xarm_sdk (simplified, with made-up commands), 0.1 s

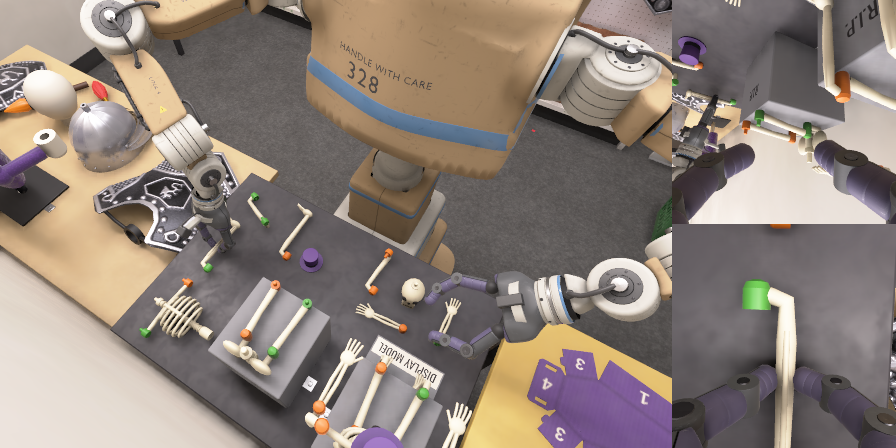R 395 -258 27, 21 -1 -98, -3 -100 0, 7, tips 0 -11 146, 0 12 146. L 377 226 251, 35 -69 -63, 85 51 -9, 37, tips 0 28 146, 0 -26 147. Base. Camera 610 195 832, -43 -27 -86, -52 85 0
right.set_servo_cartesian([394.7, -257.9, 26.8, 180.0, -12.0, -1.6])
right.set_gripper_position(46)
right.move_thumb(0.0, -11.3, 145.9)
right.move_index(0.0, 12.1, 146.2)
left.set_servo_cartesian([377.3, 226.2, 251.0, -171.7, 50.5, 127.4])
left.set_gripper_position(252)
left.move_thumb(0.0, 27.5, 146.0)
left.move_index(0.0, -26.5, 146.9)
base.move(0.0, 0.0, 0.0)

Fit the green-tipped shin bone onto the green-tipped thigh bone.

right.set_servo_cartesian([388.7, -242.6, 51.6, 181.6, -11.3, 0.6])
right.set_gripper_position(0)
right.move_thumb(0.0, -4.4, 143.0)
right.move_index(0.0, 2.7, 142.3)
left.set_servo_cartesian([373.5, 194.3, 249.3, -153.0, 49.3, 140.5])
left.set_gripper_position(276)
left.move_thumb(0.0, 28.6, 145.9)
left.move_index(0.0, -28.2, 146.8)
